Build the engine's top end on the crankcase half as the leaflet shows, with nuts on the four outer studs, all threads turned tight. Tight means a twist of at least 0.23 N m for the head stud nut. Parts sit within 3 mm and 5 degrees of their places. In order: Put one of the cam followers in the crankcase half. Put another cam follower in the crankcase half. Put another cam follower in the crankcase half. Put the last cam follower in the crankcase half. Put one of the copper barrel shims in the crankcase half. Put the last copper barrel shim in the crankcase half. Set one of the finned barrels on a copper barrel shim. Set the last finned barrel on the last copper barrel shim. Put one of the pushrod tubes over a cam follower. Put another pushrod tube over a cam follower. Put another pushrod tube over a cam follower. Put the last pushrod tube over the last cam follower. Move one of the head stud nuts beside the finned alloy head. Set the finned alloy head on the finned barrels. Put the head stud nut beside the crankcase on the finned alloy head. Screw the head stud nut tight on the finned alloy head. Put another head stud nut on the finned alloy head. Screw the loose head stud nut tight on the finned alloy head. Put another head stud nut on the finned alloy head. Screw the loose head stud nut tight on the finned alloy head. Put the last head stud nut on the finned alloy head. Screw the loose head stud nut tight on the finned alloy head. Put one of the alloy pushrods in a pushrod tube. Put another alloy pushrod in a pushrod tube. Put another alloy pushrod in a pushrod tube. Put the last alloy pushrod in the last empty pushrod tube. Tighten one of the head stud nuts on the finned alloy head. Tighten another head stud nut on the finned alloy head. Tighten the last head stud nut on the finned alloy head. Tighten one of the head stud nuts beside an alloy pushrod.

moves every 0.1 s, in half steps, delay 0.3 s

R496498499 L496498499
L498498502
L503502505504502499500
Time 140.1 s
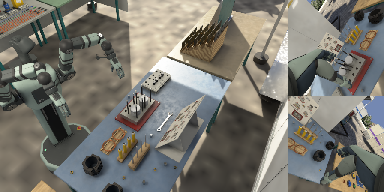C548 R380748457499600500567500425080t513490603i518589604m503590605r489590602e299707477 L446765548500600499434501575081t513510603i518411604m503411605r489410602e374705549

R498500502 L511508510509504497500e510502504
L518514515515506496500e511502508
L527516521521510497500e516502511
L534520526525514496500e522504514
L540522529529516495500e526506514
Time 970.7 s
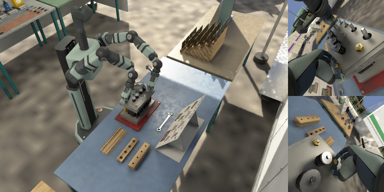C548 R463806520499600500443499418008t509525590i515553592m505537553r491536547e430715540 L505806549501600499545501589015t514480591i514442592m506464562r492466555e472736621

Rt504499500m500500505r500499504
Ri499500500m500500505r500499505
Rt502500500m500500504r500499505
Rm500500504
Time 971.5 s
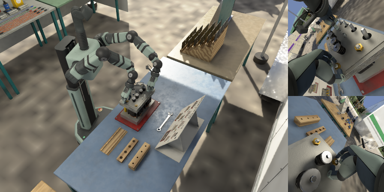C548 R463806520499600500443499418015t513520590i514559591m505537562r492534555e431715540 L505806549501600499545501589015t514480591i514442592m506464562r492466555e472736621

R496456501 L498454502t500502500i500498500
R496448499500496500500 L496450513500496500500t499505500i499494500
R496450501500490500500 L493456527500488500500t498509501i499491500
R498456502500480500500 L497466552500478500500t499509501i499490501
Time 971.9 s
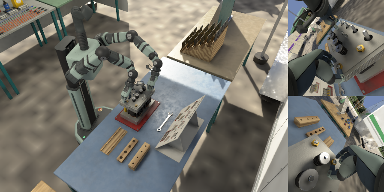C548 R463802520499600500443499418014t514520590i514558591m505537562r492534555e428712541 L506801549501600499545501589015t514480591i514442592m506464562r492466555e471734621

R496462499500470500500t500498500i500502500 L498474575502470500500t499508501
R495466495500466500500t499494500i499506500 L498478585502466500500
R494470489500466500500t499492501i499509500 L496478583500466500500
R491474482502466498500t499491501i499510501 L496478583500466500500
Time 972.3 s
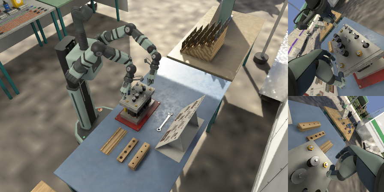C548 R463792520499600500455500410015t514520590i514559591m505537562r492534555e422705544 L505794560501600500530500595030t513490592i513431593m506464562r492466555e468722631

R488478476502468498500t499493501 L497480581500466500500
R487480471500468500500t500495501 L497480581500466500500e467468565
R487480469500466500500 L498478583502466500500e465472565
R487480469500466500500 L498478583502466500500
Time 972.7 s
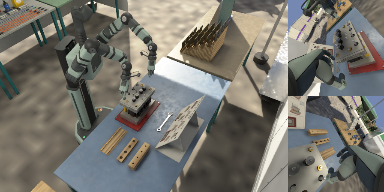C548 R461786517499600501480501402030t513511591i513569592m505537562r492534555e413699540 L505789578501600499504501600033t513492592i513430593m506464562r492466555e461711647

R487480471500466500500 L496478583502464500500
R487480469500466498500 L496478583502464500500
R487478469500466498500 L497478581500466500500
R487480469500466500500e454494460 L497478581500466500500
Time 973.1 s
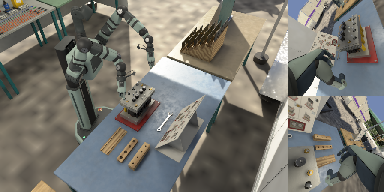C548 R459782510499600501506501400033t513508592i513570592m505537562r492534555e403695535 L505785597501600500477500597033t513492592i513430593m506464562r492466555e451704661

R488482472500468500500 L497480579502468500500
R490484476500476500500 L498484560502476500500
R492488485500484500500 L497488540500482500500
R494492487500486500500 L499494530500486500500e479480478
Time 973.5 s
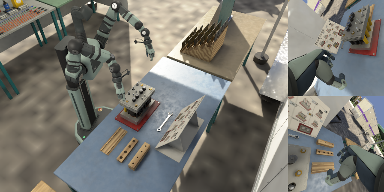C548 R456778504499600501532501405033t513508592i513570592m505537562r492534555e392693526 L505780615501600500452500588033t513492592i513430593m506464562r492466555e440701672

R494494489500488500500e483504471 L501494531502488500500e473456416
R492492487500488498500e480510460 L499488532502486498500e474458400
R489490478500480500500e472522435 L494482548500478498500e476472415
R488484476500474500500e464536413 L494478570500470500500e477482431
